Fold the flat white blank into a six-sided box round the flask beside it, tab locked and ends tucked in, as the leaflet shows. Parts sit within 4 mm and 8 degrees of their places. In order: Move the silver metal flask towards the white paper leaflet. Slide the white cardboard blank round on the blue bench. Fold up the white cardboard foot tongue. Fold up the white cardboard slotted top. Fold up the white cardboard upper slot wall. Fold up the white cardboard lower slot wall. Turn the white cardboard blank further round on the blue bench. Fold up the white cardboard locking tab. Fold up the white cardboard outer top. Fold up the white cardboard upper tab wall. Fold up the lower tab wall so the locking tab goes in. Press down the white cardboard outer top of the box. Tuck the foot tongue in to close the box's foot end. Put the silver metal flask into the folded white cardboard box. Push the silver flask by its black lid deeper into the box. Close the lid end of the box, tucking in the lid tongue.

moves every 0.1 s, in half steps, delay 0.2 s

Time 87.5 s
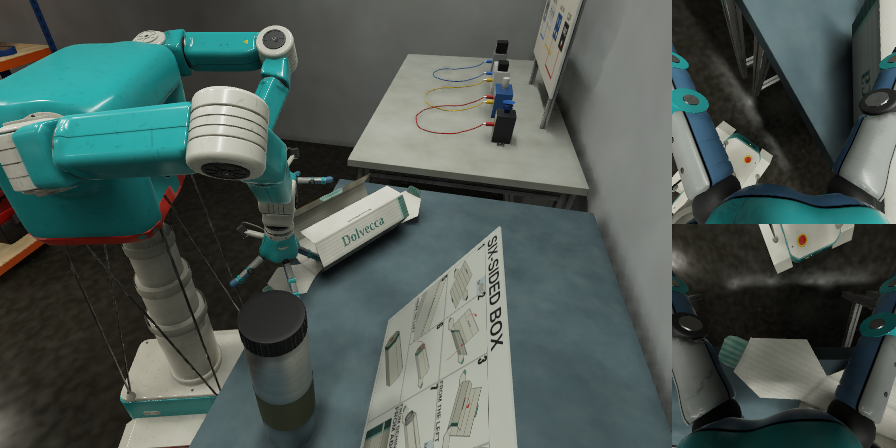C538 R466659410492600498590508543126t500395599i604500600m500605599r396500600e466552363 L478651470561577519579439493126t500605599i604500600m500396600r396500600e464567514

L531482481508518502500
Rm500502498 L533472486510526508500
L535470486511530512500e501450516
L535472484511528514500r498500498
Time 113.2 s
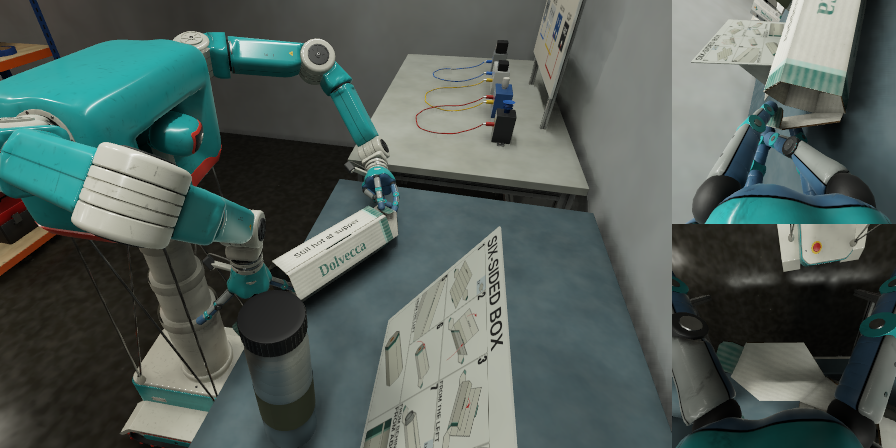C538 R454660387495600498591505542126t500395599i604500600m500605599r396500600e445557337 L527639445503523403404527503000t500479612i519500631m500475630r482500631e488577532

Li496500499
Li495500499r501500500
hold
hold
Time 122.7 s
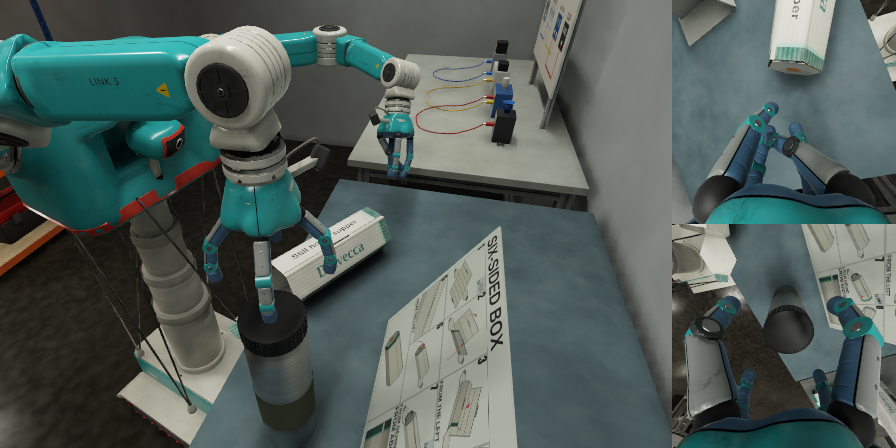C538 R479579332500600500506500400114t500436623i564500623m500564623r436500623e411535354 L533618456492587451400490500000t500479612i518500630m500476630r482500631e497569541

R496496500
hold
L498498500
R500504498 L500498500 B500500500
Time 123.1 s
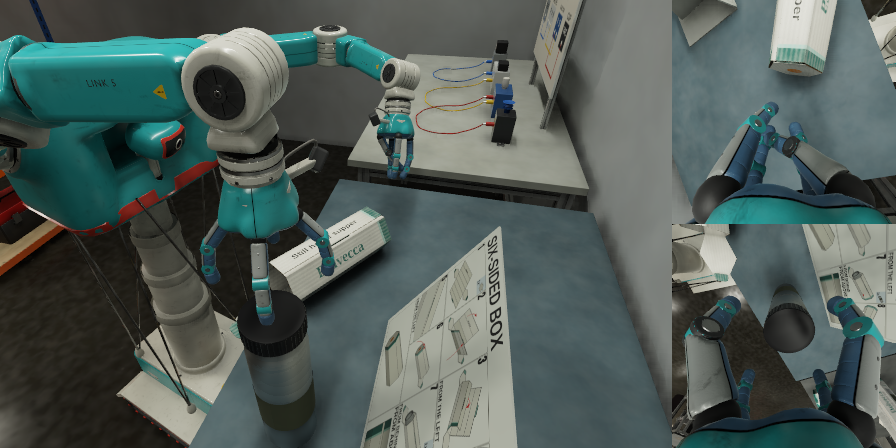C538 R478579331500600500506500400114t500436623i564500623m500564623r436500623e410535354 L533618455492587451400490499000t500479612i518500630m500476630r482500631e497569541

R495524488
R487542481500500502500
R495558484 L500498502
R504564492 L502500504
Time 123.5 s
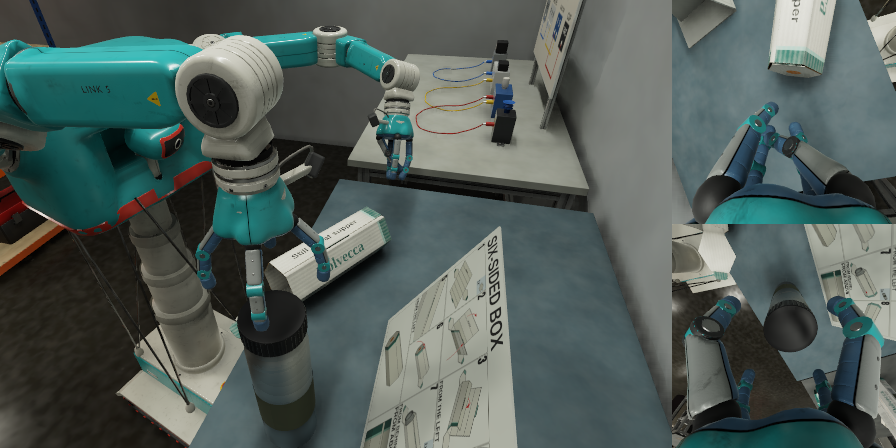C538 R476581330500600500505500400114t500436623i564500623m500564623r436500623e409536353 L532618455492586451400490500000t500479612i518500630m500476630r482500631e497569540

R498560498
R494550502
R496528500
hold
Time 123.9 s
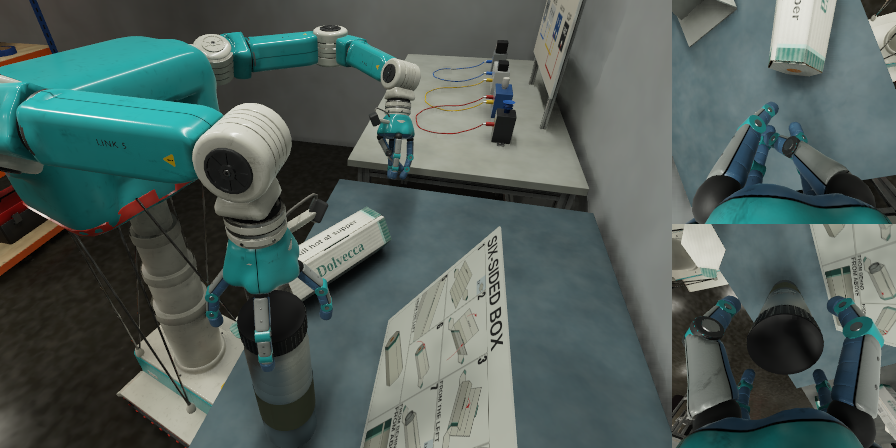C538 R477595328498600501506501400114t500436623i564500623m500564623r436500623e409541349 L533618455492587451400490500000t500479612i518500630m500476630r482500631e497569541

R498498500 L500498498
hold
R494496500t500506500i495500500m500494500r504500500 L498496498
hold
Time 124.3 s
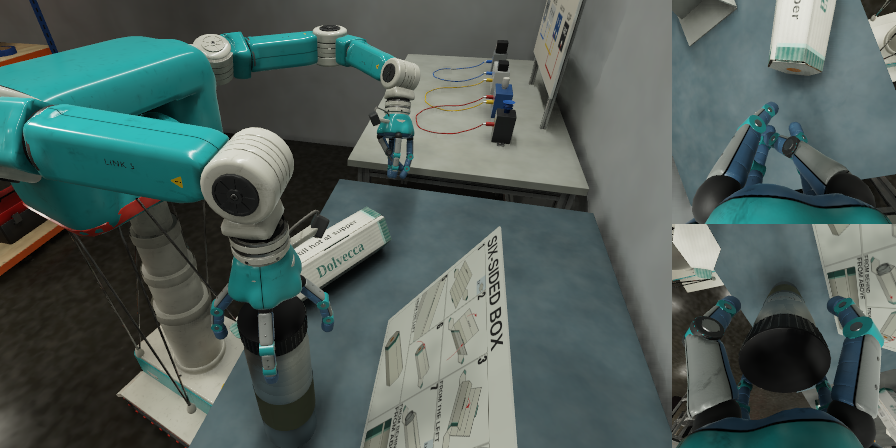C538 R477599328499600501506501400114t500436623i564500623m500564623r436500623e409542348 L533618455492587451400490499000t500479612i518500630m500476630r482500631e497569541

Ri495500500m500494500r504500500
Rt500502500i495500500m500494500r504500500
Ri495500500m500494500r504500500
Rt500502500i495500500m500494500r504500500
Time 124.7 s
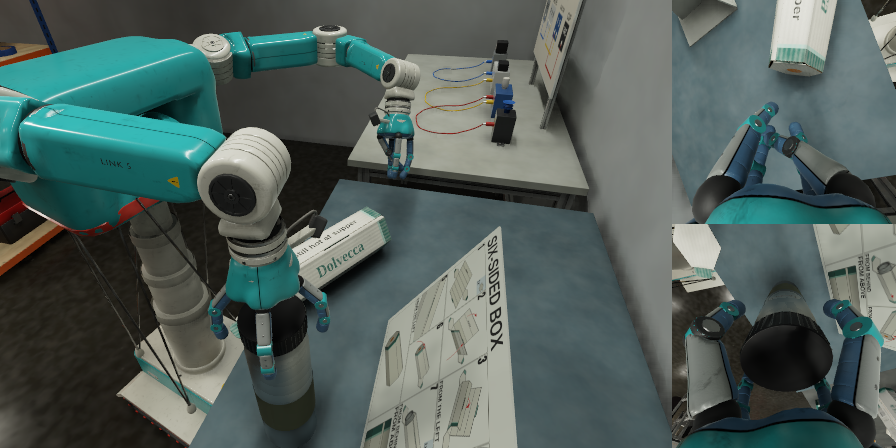C538 R477599327499600501506501400104t500441623i560500623m500558623r440500623e408542347 L533618455492587451400490499000t500479612i518500630m500476630r482500631e497569541

Rt500503500i495500500m500494500r504500500
Rt500503500i495500500m500494500r504500500
Rt500504500i495500500m500494500r504500500
Rt500504500i495500500m500494500r505500500
